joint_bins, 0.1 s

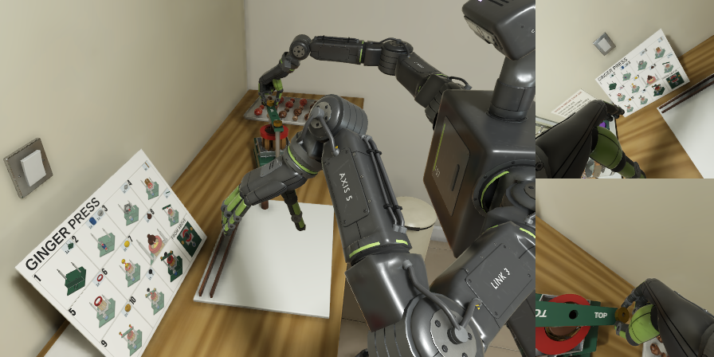R joints 115 76 -115 68 88 -56 5, 521 -607 205, -2 -7 -100, 97 -23 -1, 11, tips 15 29 124, 16 66 125, 6 44 70, -10 40 62, -21 40 56. L joints 89 51 -58 121 71 -102 62, 449 195 307, 0 0 -100, -100 0 0, 96, tips 15 12 123, 21 -106 124, 4 -106 125, -13 -107 122, -28 -104 102. Torso joints 440. Base. Camera 385 726 736, 9 -84 -54, -99 -11 -1

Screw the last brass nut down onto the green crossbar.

129 125 126 132 112 119 176 0 128 128 128 128 127 128 128 128 127 128 128 127 127 128 128 128 128 128 128 128 128 128 255 128 128 128 128 128 128 128 128 128 128 128 128 128 128 128 128 128 128 128
